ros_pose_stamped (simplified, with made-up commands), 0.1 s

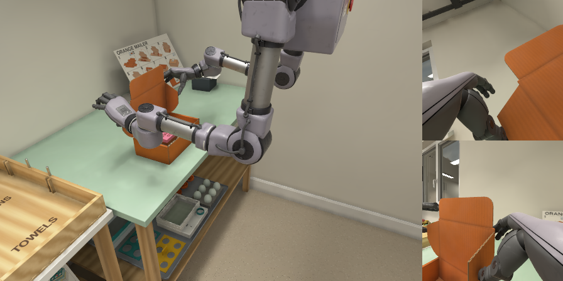R 547 -125 929, 25 70 -67, 88 13 46, 68, tips 14 4 124, 24 87 126, 5 87 126, -14 88 122, -36 85 110. L 581 164 952, 83 -24 -50, -49 10 -86, 75, tips 16 -2 124, 25 -91 125, 5 -92 125, -15 -92 122, -37 -90 109. Base. Camera -143 859 1430, 38 -76 -53, -90 -44 -1
right_pose: {position: {x: 0.5467, y: -0.1247, z: 0.9292}, orientation: {x: -0.533, y: -0.742, z: -0.390, w: 0.114}}
right_gripper: {position: 0.0680}
right_thumb: {thumb_x: 0.0138, thumb_y: 0.0039, thumb_z: 0.1245}
right_index: {index_x: 0.0241, index_y: 0.0871, index_z: 0.1256}
right_middle: {middle_x: 0.0050, middle_y: 0.0868, middle_z: 0.1256}
right_ring: {ring_x: -0.0144, ring_y: 0.0877, ring_z: 0.1219}
right_little: {little_x: -0.0360, little_y: 0.0849, little_z: 0.1097}
left_pose: {position: {x: 0.5809, y: 0.1636, z: 0.9518}, orientation: {x: -0.535, y: 0.681, z: -0.407, w: 0.290}}
left_gripper: {position: 0.0748}
left_thumb: {thumb_x: 0.0160, thumb_y: -0.0017, thumb_z: 0.1243}
left_index: {index_x: 0.0246, index_y: -0.0914, index_z: 0.1250}
left_middle: {middle_x: 0.0050, middle_y: -0.0916, middle_z: 0.1251}
left_ring: {ring_x: -0.0148, ring_y: -0.0918, ring_z: 0.1218}
left_little: {little_x: -0.0370, little_y: -0.0897, little_z: 0.1088}
base: {forward: 0.0000, left: 0.0000, turn_left: 0.000}

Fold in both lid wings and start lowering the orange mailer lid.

right_pose: {position: {x: 0.5460, y: -0.1175, z: 0.9235}, orientation: {x: -0.527, y: -0.734, z: -0.375, w: 0.207}}
right_gripper: {position: 0.0569}
right_thumb: {thumb_x: 0.0148, thumb_y: 0.0125, thumb_z: 0.1245}
right_index: {index_x: 0.0241, index_y: 0.0825, index_z: 0.1256}
right_middle: {middle_x: 0.0050, middle_y: 0.0817, middle_z: 0.1256}
right_ring: {ring_x: -0.0144, ring_y: 0.0826, ring_z: 0.1219}
right_little: {little_x: -0.0350, little_y: 0.0811, little_z: 0.1096}
left_pose: {position: {x: 0.5807, y: 0.1634, z: 0.9519}, orientation: {x: -0.536, y: 0.681, z: -0.408, w: 0.289}}
left_thumb: {thumb_x: 0.0174, thumb_y: -0.0018, thumb_z: 0.1244}
left_index: {index_x: 0.0247, index_y: -0.0916, index_z: 0.1250}
left_middle: {middle_x: 0.0050, middle_y: -0.0918, middle_z: 0.1251}
left_ring: {ring_x: -0.0150, ring_y: -0.0919, ring_z: 0.1218}
left_little: {little_x: -0.0377, little_y: -0.0913, little_z: 0.1081}
base: {forward: -0.0001, left: 0.0000, turn_left: 0.000}
